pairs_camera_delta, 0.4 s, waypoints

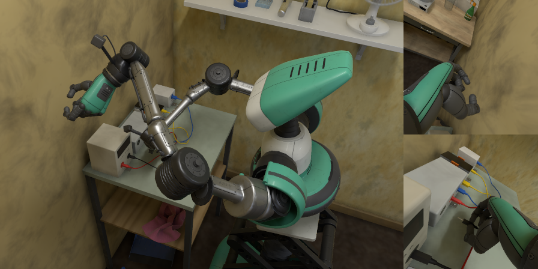R -195 57 1492, -21 61 76, 34 -69 64, 0, tips 17 36 106, 18 56 108, 6 45 63, -10 43 57, -22 42 51. L -354 -81 953, -88 14 45, 7 -91 42, 14, tips 17 -27 107, 17 -67 108, 6 -44 74, -10 -40 66, -22 -39 60. Base. Camera 1901, 6 -73 -68

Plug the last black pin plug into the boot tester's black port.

R: position x=-32 y=-9 z=+6 rotation rx=+0.3 ry=+0.4 rz=+0.6 thumb thumb_x=+0 thumb_y=+4 thumb_z=-2 index index_x=+1 index_y=-5 index_z=-3 middle middle_x=+0 middle_y=+0 middle_z=+0 ring ring_x=-1 ring_y=-1 ring_z=+0 little little_x=+1 little_y=-1 little_z=+0 | L: position x=+0 y=+0 z=+0 rotation rx=-0.1 ry=+0.1 rz=-0.1 grip=+1 thumb thumb_x=-1 thumb_y=+1 thumb_z=+0 index index_x=+0 index_y=+0 index_z=+0 middle middle_x=+0 middle_y=+0 middle_z=+0 little little_x=+1 little_y=+0 little_z=+0 | base forward=+0 left=+0 turn_left=+0.0
